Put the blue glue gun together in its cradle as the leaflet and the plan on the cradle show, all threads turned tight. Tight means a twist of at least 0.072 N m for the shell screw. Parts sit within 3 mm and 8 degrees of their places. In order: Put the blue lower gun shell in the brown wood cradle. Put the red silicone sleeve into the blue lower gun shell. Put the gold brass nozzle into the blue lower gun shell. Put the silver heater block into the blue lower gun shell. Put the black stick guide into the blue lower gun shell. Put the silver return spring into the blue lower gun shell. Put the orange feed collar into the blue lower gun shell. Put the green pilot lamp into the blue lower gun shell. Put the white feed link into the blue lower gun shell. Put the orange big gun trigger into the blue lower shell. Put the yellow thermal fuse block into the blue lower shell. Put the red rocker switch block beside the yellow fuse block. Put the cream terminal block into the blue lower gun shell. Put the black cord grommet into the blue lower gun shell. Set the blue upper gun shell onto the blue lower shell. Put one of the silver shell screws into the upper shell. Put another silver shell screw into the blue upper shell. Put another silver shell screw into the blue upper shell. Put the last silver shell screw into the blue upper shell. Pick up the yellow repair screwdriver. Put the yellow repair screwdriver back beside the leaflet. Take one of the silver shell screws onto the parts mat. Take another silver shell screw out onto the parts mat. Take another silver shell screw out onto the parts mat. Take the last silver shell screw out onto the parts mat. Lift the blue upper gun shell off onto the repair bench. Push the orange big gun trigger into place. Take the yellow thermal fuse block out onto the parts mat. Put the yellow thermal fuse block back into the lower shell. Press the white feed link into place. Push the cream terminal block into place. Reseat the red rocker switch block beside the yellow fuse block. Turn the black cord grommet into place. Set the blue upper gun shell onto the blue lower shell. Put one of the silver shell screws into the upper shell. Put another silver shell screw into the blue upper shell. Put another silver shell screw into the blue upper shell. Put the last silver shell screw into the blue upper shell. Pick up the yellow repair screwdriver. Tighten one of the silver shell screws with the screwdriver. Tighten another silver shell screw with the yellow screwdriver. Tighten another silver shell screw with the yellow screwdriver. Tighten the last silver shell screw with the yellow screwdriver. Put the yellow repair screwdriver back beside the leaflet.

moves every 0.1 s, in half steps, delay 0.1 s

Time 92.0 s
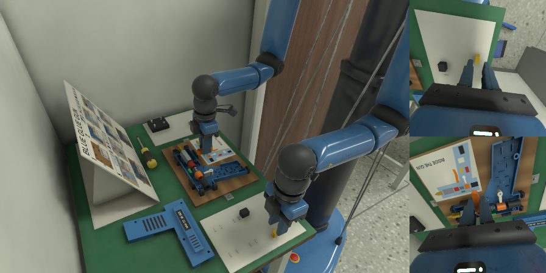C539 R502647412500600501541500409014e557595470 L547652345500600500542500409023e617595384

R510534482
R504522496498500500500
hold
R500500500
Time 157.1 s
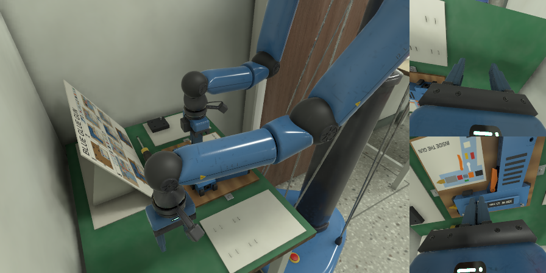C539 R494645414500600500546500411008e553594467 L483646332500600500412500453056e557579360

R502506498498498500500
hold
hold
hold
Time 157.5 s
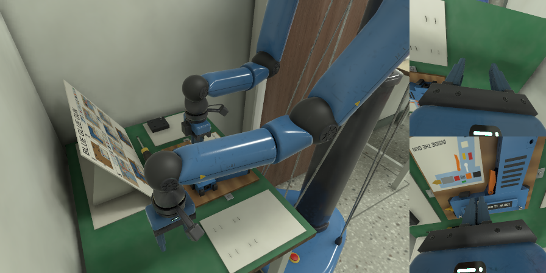C539 R494647413500600500547500412008e553594467 L483646333500600500412500453056e557579360

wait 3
R500500500500502500500
hold
R500502500
R500504500
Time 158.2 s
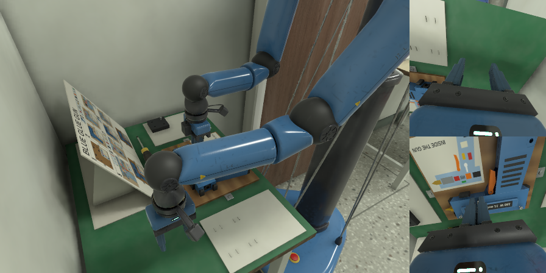C539 R494647413500600500546500411008e553594467 L483646333500600500412500453056e557579360

R500506500
R500506502
R500504502
R502502500
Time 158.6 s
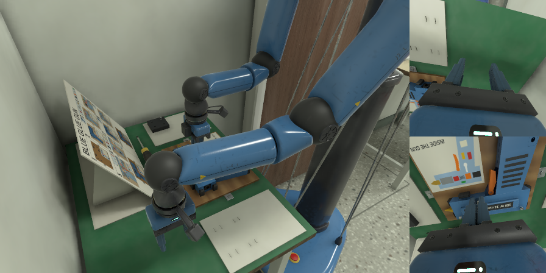C539 R494648413500600500546500411008e553594467 L483646332500600500412500453056e557579360

hold
R500500500
hold
R500500500
R500506500
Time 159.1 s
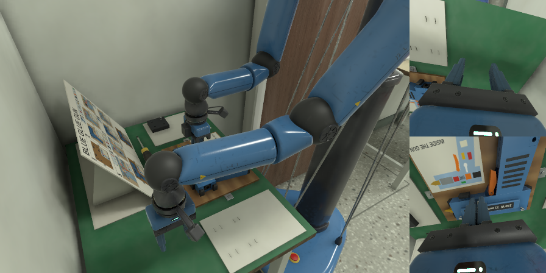C539 R494648413500600500546500411008e553594467 L483646332500600500412500453056e557579360

R500510500
R500510500
R500508500500500500510
R502506500500500500508
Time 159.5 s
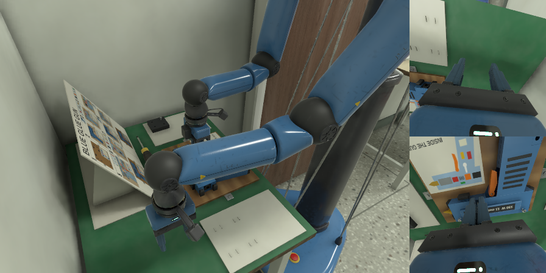C539 R494651413500600500546500411008e553594467 L483646332500600500412500453056e557579360

hold
hold
hold
hold
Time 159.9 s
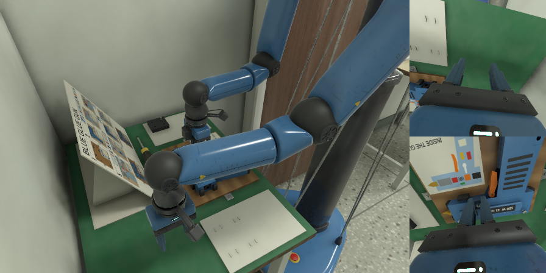C539 R494651413500600500546500411016e553594467 L483646332500600500412500453056e557579360

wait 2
R496474506500502500500
R490452516500510500503
R472460542500532500500
R455478572502552500500
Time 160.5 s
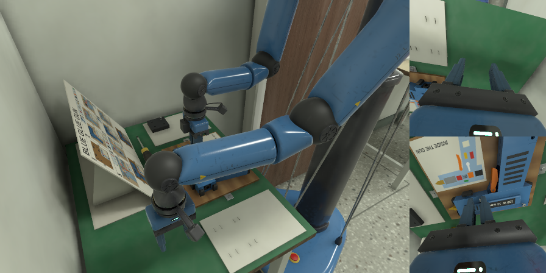C539 R492645416500600499540500408016e553594467 L483646332500600500412500453056e557579360

R447490589502562500500
R443498593500566500500
R441500593500566500500
R443500591502566500500
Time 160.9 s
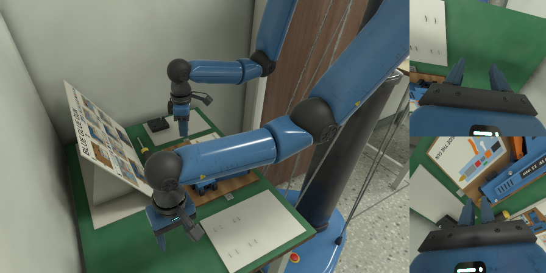C539 R480643435500600499493500400019e551594470 L483646333500600500412500453056e557579360

R443500591502566500500
R441498593500566502500
R441498593502568502500
R443500591502566500500
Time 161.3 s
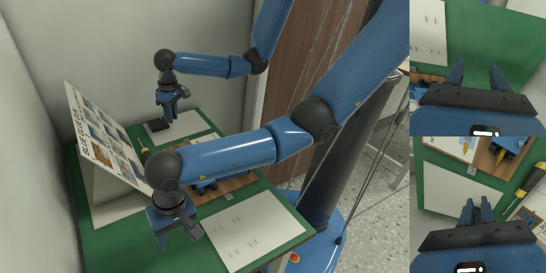C539 R467643456500600499445500417019e545593473 L483646332500600500412500453056e557579360

R445504589500564500500
R449512580500558502500
R466524552502536502500
R486532522502516500500
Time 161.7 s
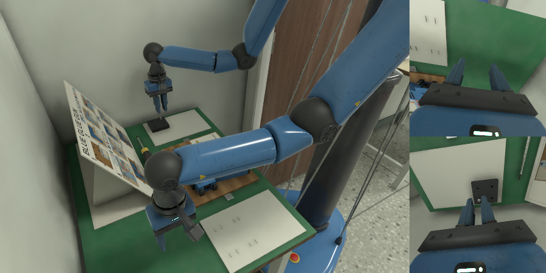C539 R455645474500600499414500450019e536590477 L483646333500600500412500453056e557579360

R496522506
hold
hold
hold
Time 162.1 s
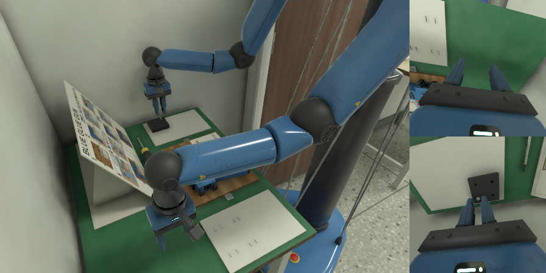C539 R454649476500600500412500453019e534590478 L483646332500600500412500453056e557579360

hold
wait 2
R500516500500502502500
R498532502
R498536502
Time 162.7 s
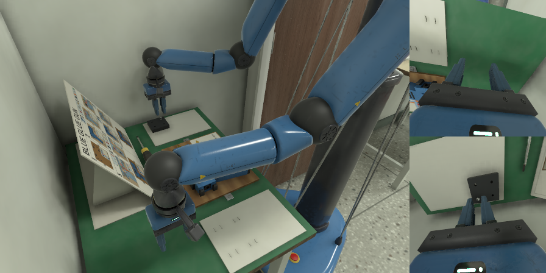C539 R454650476500600500411500454019e534590478 L483646333500600500412500453056e557579360

R498532502500500500500
R500518500
R502504500
hold
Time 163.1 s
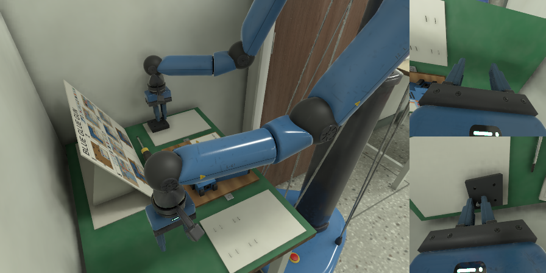C539 R454657476500600500411500454019e533589478 L483646333500600500412500453056e557579360

R500500500500500500481
hold
hold
hold
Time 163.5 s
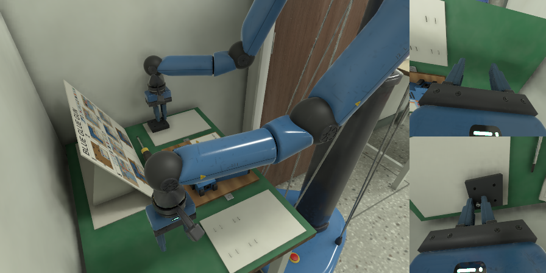C539 R454657476500600500411500454019e533589478 L483646332500600500412500453056e557579360

hold
hold
hold
hold
R502472500
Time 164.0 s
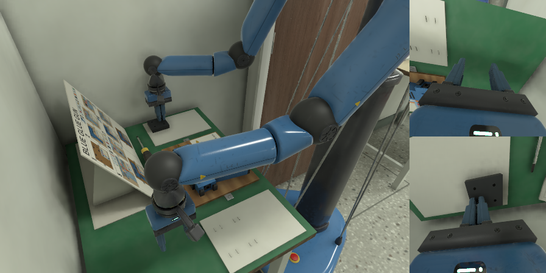C539 R454657476500600500411500454008e533589478 L483646332500600500412500453056e557579360

R504446498
R518436480500492500500
R538440460500484500500
R557464441500478498500
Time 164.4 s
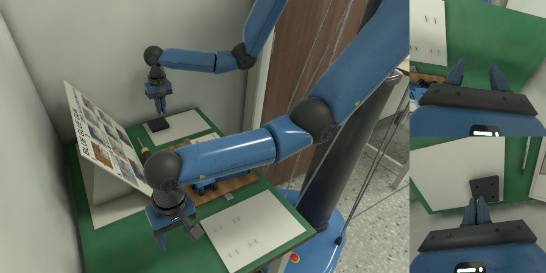C539 R456646473499600500413499450008e536590477 L483646333500600500412500453056e557579360

R571488427500472498500
R577500421500468500500
R577502419500468500500
R575502419500470498500
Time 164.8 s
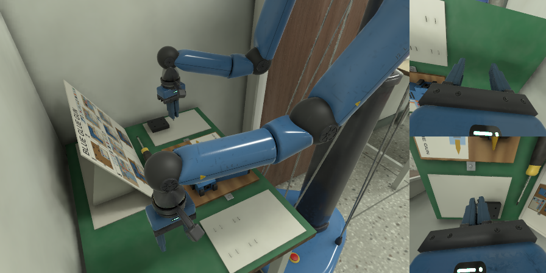C539 R472643457499600501426500433008e548594475 L483646332500600500412500453056e557579360

R575500421498470498500
R575500421498468498500
R575502421500468500500
R575502419500470500500
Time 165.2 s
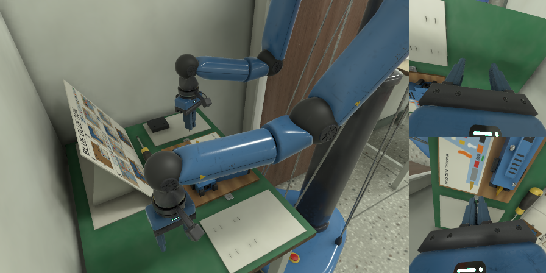C539 R489643439500600501444500417008e559595475 L483646333500600500412500453056e557579360

R575500419498470498500
R575500421498468498500
R575500421498468498500
R575502419498470498500
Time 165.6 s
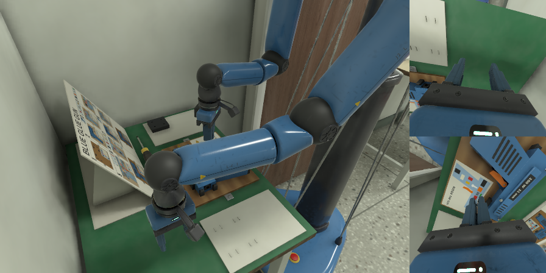C539 R506643422499600501466500406008e563596476 L483646332500600500412500453056e557579360

R575502419500470500500
R575500419500470500500
R569502425498472498500
R548514448498480498500
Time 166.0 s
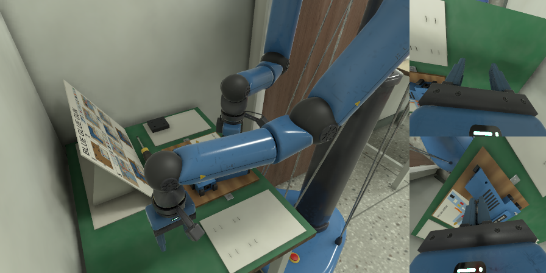C539 R522643405499600501488501401008e563595473 L483646333500600500412500453056e557579360

R526526470500488500500
R512518488
R502506498
hold
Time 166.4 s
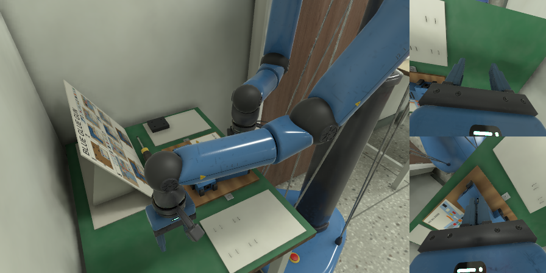C539 R528647399499600501496501400008e563595470 L483646332500600500412500453056e557579360

R500500500
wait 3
R500500500
R500500500498500498500
hold
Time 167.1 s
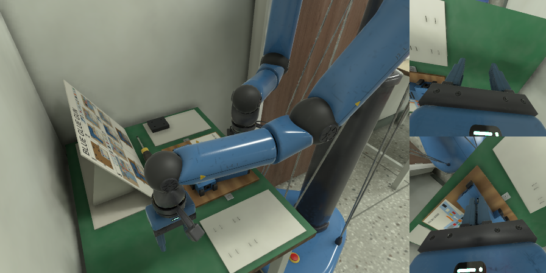C539 R528647399500600500496500400008e562595470 L483646332500600500412500453056e557579360

R502502500
R502504500
R500506500
R500506500
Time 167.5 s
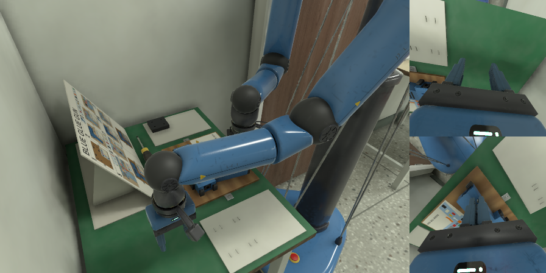C539 R528648399500600500496500400008e563595471 L483646332500600500412500453056e557579360

R500504498
R500502500
hold
hold
hold
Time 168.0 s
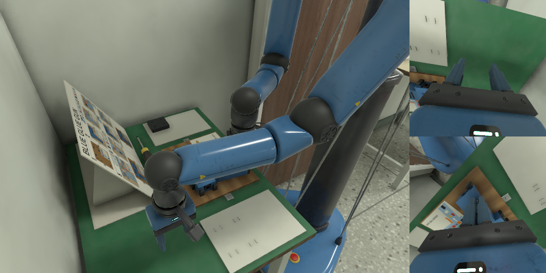C539 R528649399500600500496500400008e563595471 L483646332500600500412500453056e557579360

R500506500
R500510500
R500510500
R500510500500498500510
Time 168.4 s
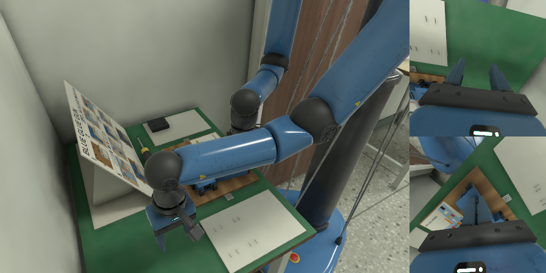C539 R528650399500600500496500400008e563595471 L483646332500600500412500453056e557579360

R500506500500498500508
hold
hold
hold
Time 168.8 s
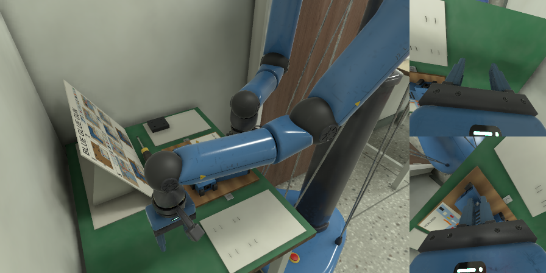C539 R528651399500600500497500400016e563595471 L483646332500600500412500453056e557579360

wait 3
R492478504500504500508
R476460510500510500500
R444468525500520500500
R416488537502530500500
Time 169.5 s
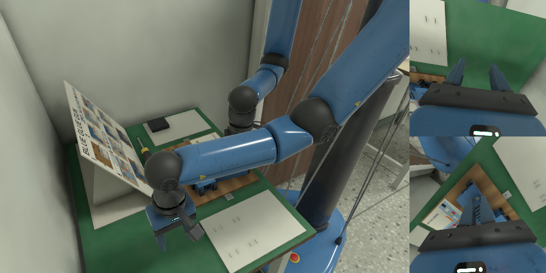C539 R525647400500600500493500400016e562595470 L483646332500600500412500453056e557579360

R402498543502534500500
R400500543500534502500
R400500543500534502500
R400498543500534502500
